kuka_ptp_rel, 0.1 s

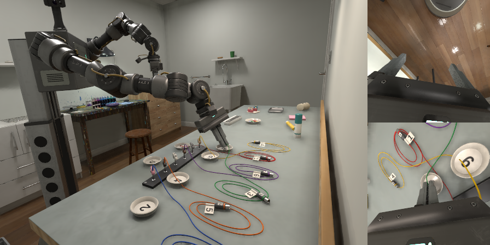R joints 56 33 -8 30 -38 -55 -81, 711 -601 846, 39 -21 -90, -91 -23 -34, 2. L joints 123 -20 -128 74 -48 42 -170, 519 -95 1051, 0 0 -100, 0 100 0, 110. Torso joints 754. Camera 451 -1240 1097, 18 96 -24, 98 -20 -6

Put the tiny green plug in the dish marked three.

R: GRIP(14.4)
